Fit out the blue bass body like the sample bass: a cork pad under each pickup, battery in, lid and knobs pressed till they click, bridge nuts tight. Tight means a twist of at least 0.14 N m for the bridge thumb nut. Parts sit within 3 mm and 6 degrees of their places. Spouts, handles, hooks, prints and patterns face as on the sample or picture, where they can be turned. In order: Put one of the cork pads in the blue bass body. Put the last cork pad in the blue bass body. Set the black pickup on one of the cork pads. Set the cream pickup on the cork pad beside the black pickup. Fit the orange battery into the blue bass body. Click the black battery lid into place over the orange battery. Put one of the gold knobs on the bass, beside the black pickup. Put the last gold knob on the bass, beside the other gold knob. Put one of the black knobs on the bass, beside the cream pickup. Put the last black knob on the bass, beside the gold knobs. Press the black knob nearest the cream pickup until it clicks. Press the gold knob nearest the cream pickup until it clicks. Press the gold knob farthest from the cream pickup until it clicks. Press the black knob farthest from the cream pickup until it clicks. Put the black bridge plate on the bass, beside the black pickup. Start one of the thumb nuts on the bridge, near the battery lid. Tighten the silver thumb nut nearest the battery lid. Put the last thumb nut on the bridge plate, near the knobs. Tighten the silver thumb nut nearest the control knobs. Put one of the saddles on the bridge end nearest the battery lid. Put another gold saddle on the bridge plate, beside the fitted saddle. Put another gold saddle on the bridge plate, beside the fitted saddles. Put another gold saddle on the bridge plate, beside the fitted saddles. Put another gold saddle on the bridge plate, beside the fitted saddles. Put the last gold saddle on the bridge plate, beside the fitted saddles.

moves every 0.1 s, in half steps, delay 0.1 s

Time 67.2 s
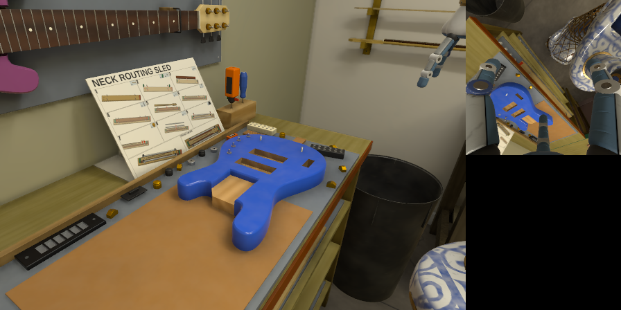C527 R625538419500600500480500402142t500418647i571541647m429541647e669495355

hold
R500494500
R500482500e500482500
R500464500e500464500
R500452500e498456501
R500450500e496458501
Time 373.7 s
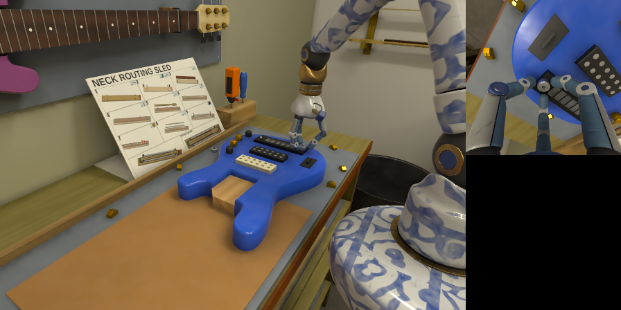C527 R556593453500600499408501539030t500477646i520511646m480512647e582481395

R500500500501390502500
R497500499501392502500
R499500498499394503500e530506513
R500500500499392503500
R501500502501392502500
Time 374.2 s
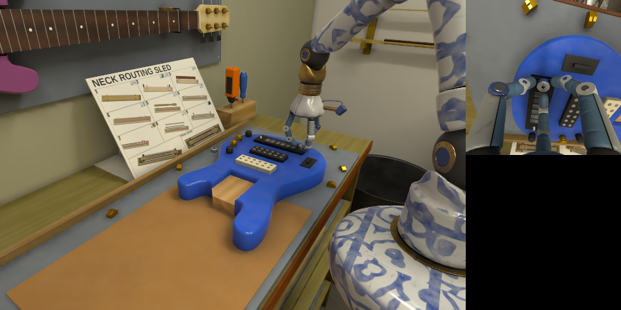C527 R556593452500600498425499434030t500477646i520511646m480512647e589482398

R500500500501392502500
R499500498501392502500
R500498500501392502500
R499498498501392502500
R500502500499412503500
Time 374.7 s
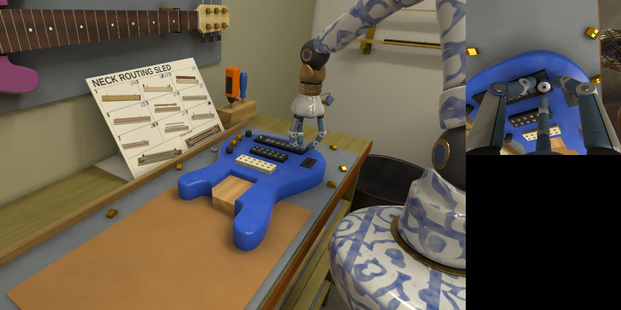C527 R556593453501600499517499402030t500477646i520511646m480512647e596484401

R500506500498446501500
R500508500500474500500
hold
R500500500500498500500
Rt500499500
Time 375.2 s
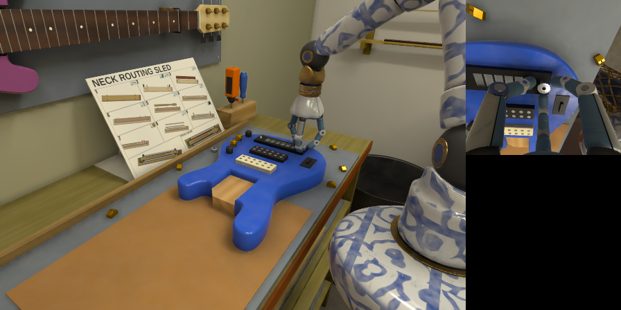C527 R556594452501600498551498414030t500478646i520511646m480512647e600486403

Rt500500501m501500500
R500500500500502500500t500506500i495497500m505497500
R500500500500504500500t500511500i491495500m509494500
R500502500500506500500t500504498i494497498m506496498
R500502500500508500500t500508497i489494495m511493495
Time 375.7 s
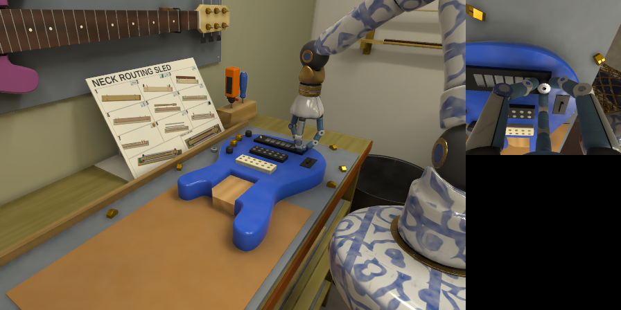C527 R556594453501600498550498414021t500482647i517509647m483510647e600486403

R500502500500516500500t500510495i486492492m514492492
R500500500500526500500m513493493
R500500500499550498500t500509496
R500500500501584497500
R500500500501604497500i486494493
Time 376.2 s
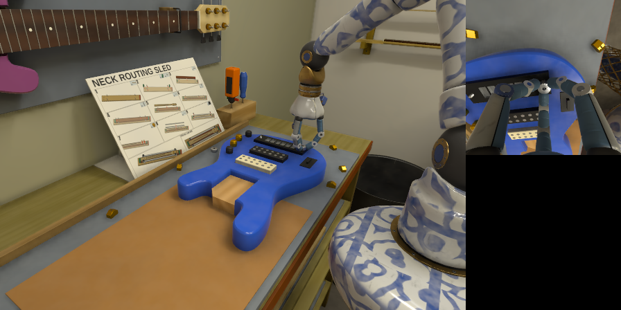C527 R556594453500600498529498404016t500485646i515507646m487509646e598485403

R500500500499610498500i485496493m510490494
R502500499499612498500
R502500499499612498500i483499493m508488494
R500500500501610497500
R500500500501610497500i482503493m506486494
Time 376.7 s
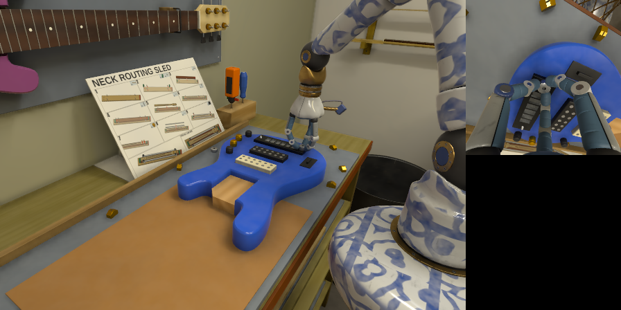C527 R556594453500600498434499425016t500485646i517503646m489511646e590483399

R500500500500472500500i481505493m505483494
Ri480507494m504482494
hold
hold
hold
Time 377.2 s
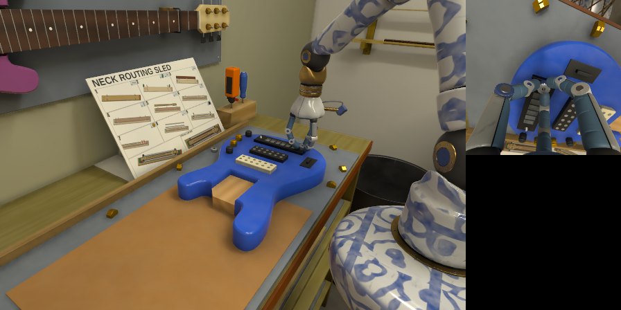C527 R556594452500600499428499431015t500485646i515505646m487510646e589482399

R499500503500504500500t501511495i479502491m510482491
R499500503500508500500t501517490i472497484m518478484
R499502503500512500500t501518490i470497483m519477483
R499502503500514500500t501518490m519476483
R498500501500516500500t501518490i470499483
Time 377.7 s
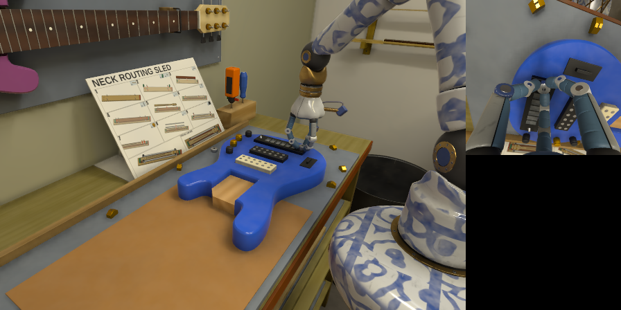C527 R556594452500600498424499436014t500486645i515504645m488510646e589482399

R500500500500498500500t501518490m518475483
Rt501518490i469500483
R499500503500496500500
hold
Rt501518490i469501484m518474483
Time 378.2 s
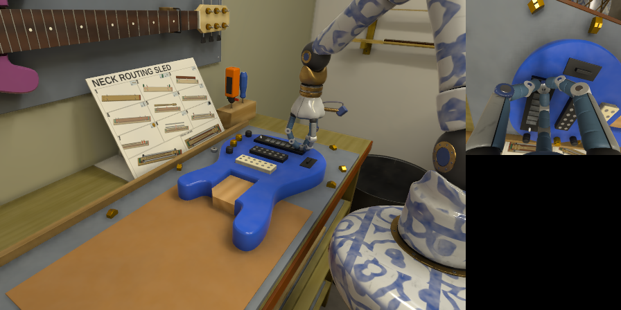C527 R556594452500600498424499435014t500486645i515504645m487510646e589482398

R498500501500498500500t501513493i478496488m514481488
R498500501500484500500t500504499i493500498m504494498
R499500503500470500500t500499500i501500500m500501500
R501500502500466500500t500499500i501501500m499501500
R500500500500466500500t500498499i501501499m499501499
R500500500500472500500t500498499i501501499m498501499
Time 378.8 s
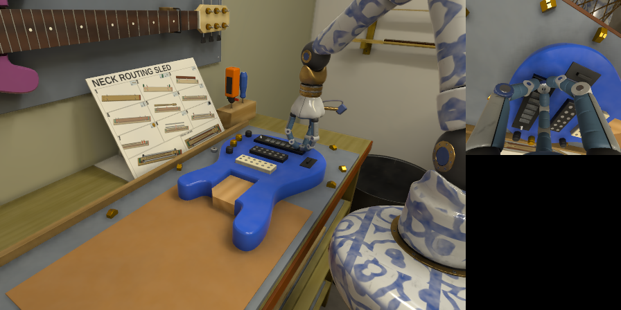C527 R556594452500600498435499424017t500484646i516505646m486510646e590483399

R500498500500480500500t500496500i503501500m497502500
R500492500500490500500t500497500i503501500m497502500
R500488500i502502500
R500488500t500498501i501503501m498500501
R498488501500502500500t500498501i501504501
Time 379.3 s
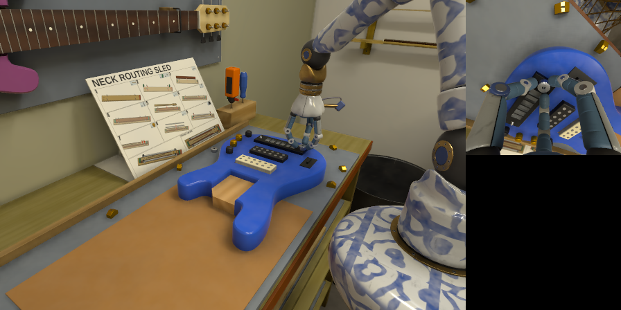C527 R556593452500600498450499413025t500480645i519507645m482512646e591482399

R492486503500512500500t500497501m498499501
R485484505500524500500
R474484509500540500500i500502500
R465488510500554500500
R460492512499564498500
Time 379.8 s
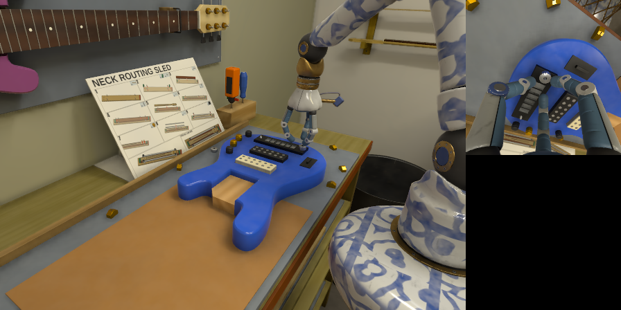C527 R553589454500600499435499424030t500477647i520511646m480511647e589482398

R458496513499570498500
R456496514499576498500
R455496512502580499500
R457498511502584499500
R458500513500590500500
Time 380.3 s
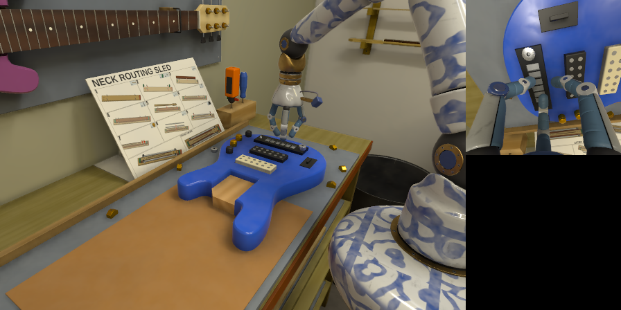C527 R541588457500600499402500481030t500477647i520512646m480511647e579484399

R457500516499592498500
R456498514501596497500
R457500511502598499500
R458500513502598499500
R458500513502600499500
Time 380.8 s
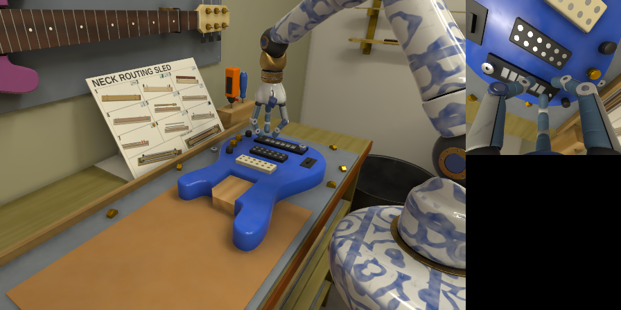C527 R530587461500600499423501564030t500477647i520512646m480511647e568488400

R456500514502600499500
R458500513502600499500
R458500513502600499500
R458500513502598499500
R458502513503596501500
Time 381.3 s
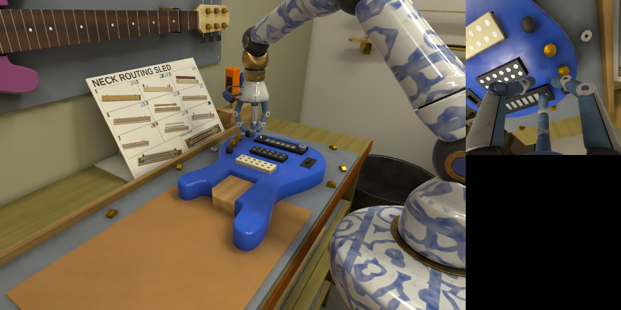C527 R518587465501600499507501600030t500477647i520512646m480511647e556495400

R456504514503594501500
R459504515500590500500
R459506515500586500500
R458508513502584499500
R457510511502580499500
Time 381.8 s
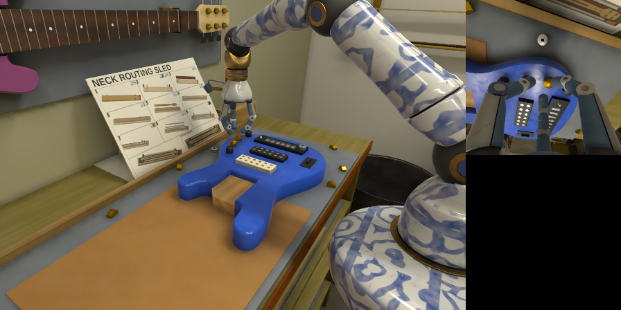C527 R506588468500600499580500559030t500477647i520512646m480511647e545505401

R460512512503574501500
R462516514503568501500
R464522511503560501500
R467526510500548500500
R475528507500534500500
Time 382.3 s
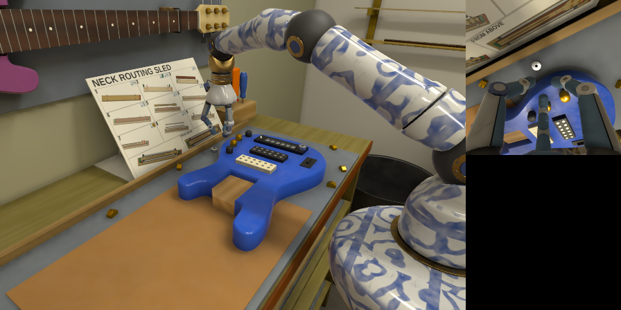C527 R495592472500600500600500496030t500477647i520512646m480511647e538517404

R483528506501518502500
R491524503
R496516501
R500514500
R500512500
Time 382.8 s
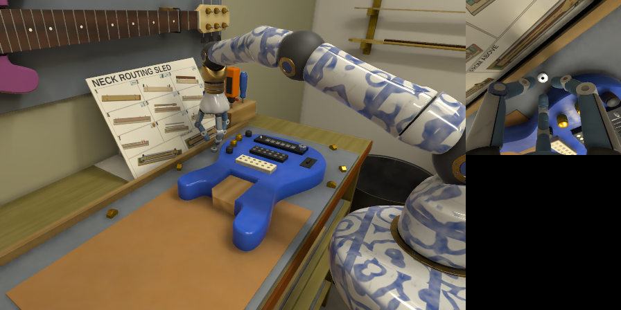C527 R491599473500600500598500480030t500477647i520512646m480511647e536525406

R500514500
R500510500
R500506500
R500502500
hold
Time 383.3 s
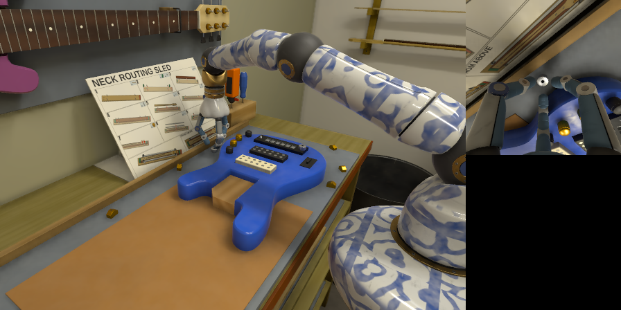C527 R491602473500600500598500480030t500477647i520512646m480511647e535526406

hold
R498504501t500502500i498499500m502499500
R498510501t500503499i496498499m504498499
R498518501t500502500i499499500m501499500
R498522501500498500500t500502499i498498499m503498499
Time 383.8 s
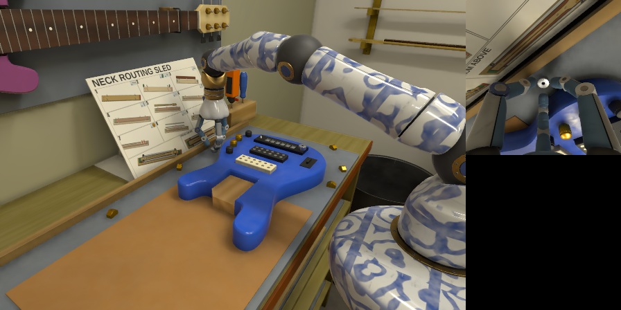C527 R491604473500600500598500480025t500479646i518511646m482510646e535527407

R500518500t500505498i494496497m507496497
R500510500t500499501i501500501m499500500
Rt500497502
Rt500495503m496503502
Rm498502501
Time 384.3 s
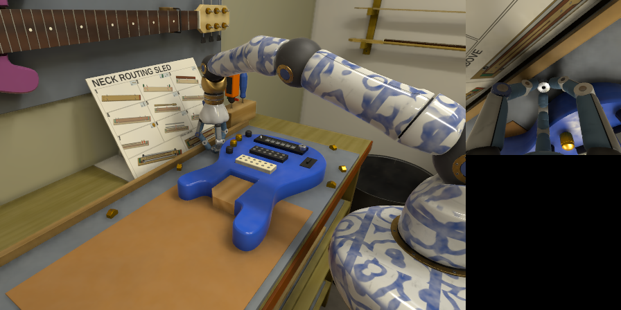C527 R491607473500600500598500481022t500482645i517510646m483509646e535529407

Rt500495502
Rt500500501i497499500m502499500
Rt500503501i495498500m504497500
Ri495497500
Rt500501500i498499500m502499500
Rt500502498i496497497m504498498
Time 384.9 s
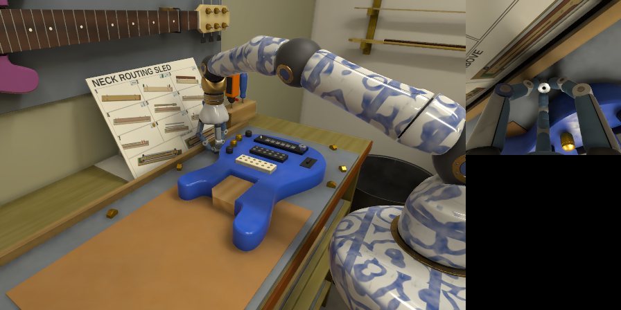C527 R490607473500600500598500481019t500484647i515509647m484509647e535529407

Rt500506497i492495495m508496496
R500500500
R500494500m507496496
R500490500t500505498
R500490500
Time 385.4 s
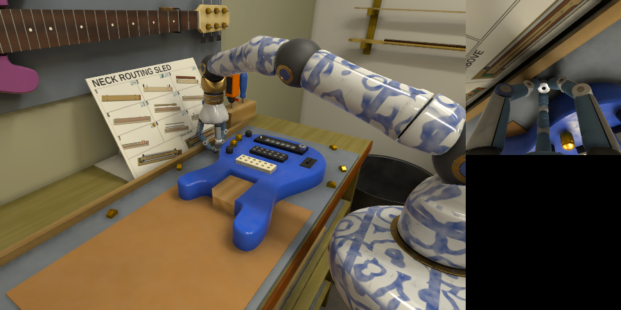C527 R490606473500600500598500481017t500485646i515509646m485508646e535529407

R500490500m506497497
R500486500500494500500
R502484499500486500500
R502478499500472500500
R502474499499456498500
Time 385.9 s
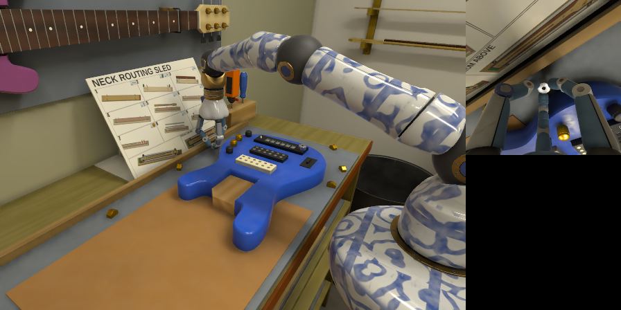C527 R490603473500600500599500489017t500485646i515509646m485508646e535527407

R502472499499446498500
R502470499500440500500
R503470501500434500500
R502470499498430501500
R503470501498426501500
